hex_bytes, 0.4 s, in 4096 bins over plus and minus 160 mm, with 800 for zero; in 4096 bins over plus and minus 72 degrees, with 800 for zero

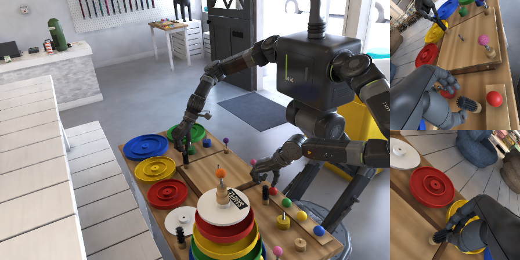R -125 728 1151, -1 100 -2, -79 -2 -61, 1, tips 14 35 125, 24 51 125, 6 49 123, -10 41 57, -22 41 52. L 193 740 898, -1 100 0, 83 1 -56, 39, tips 15 -20 124, 24 -74 125, 6 -74 125, -10 -40 66, -21 -39 60. Base. Camera 845, -5 48 88, 99 10 0

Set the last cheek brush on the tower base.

7FC8067A881E7FF801A4E7F66AE82D81693D81A8019108148027F584E8007F98287E17F0A1080080080098B800800800800800800800800800800800800800800800800800800
